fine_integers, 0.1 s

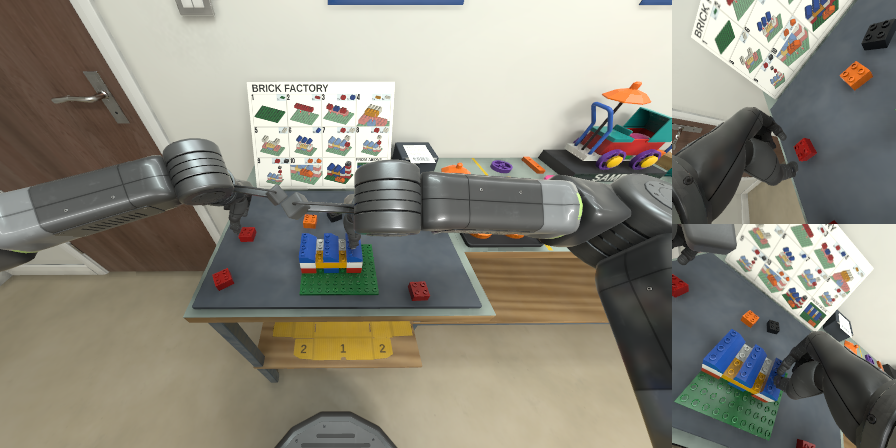R 473 -35 93, 4 2 -100, 100 0 4, 0, tips 15 36 124, 17 51 123, 6 44 74, -10 41 66, -21 39 59. L 545 217 76, 1 26 -97, -100 2 0, 24, tips 15 -20 124, 15 -74 125, 6 -44 74, -10 -40 66, -21 -39 59. Base. Head 0 34. Camera 179 0 437, 70 0 -71, 0 -100 0
47281,-3461,9334,22113,22141,630,0,1508,3629,12446,1694,5119,12325,636,4365,7390,-965,4055,6567,-2126,3925,5929,54537,21690,7564,-20655,20983,2668,2412,1459,-1976,12442,1484,-7386,12506,649,-4390,7438,-956,-4027,6627,-2147,-3919,5939,0,0,0,-23,5950

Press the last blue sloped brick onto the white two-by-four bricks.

46892,-3553,6915,22155,22268,12,930,1508,3621,12347,1294,7769,12826,636,4364,7398,-966,4056,6573,-2109,3925,5939,54654,21702,7558,-20667,20999,2693,2399,1474,-1955,12444,1477,-7393,12502,645,-4384,7440,-958,-4031,6654,-2121,-3917,5905,10,8,2,-32,5952
